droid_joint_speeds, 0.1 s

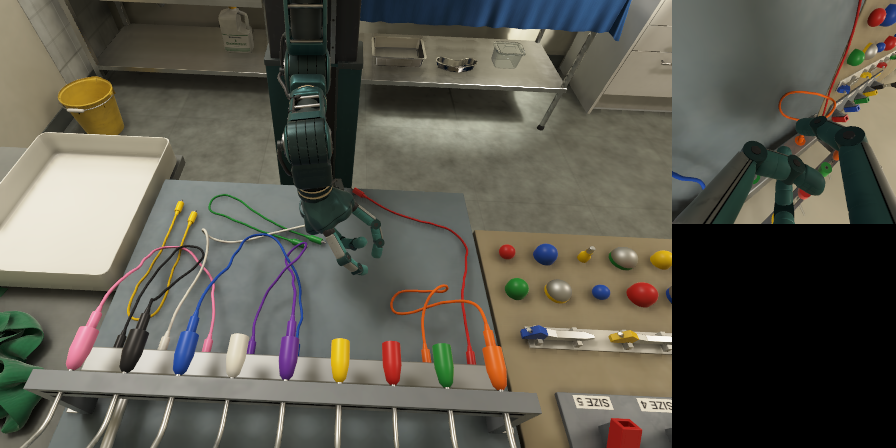R joints -5 -5 112 6 -103 -49, 408 121 945, 40 60 -69, 40 56 72, 35, tips 0 29 106, 21 12 152, -21 12 152. Torso joints 824. Base. Camera 780 67 1526, -61 0 -79, -3 100 3

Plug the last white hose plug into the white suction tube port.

[0.66, -0.07, -0.13, 0.29, 0.08, -1.39, 0.77, 0.000, 0.000, 0.000, 0.000, 0.000, 0.000, 0.000, 0.000, 0.000, 0.000, 0.000, 0.000, 0.00]
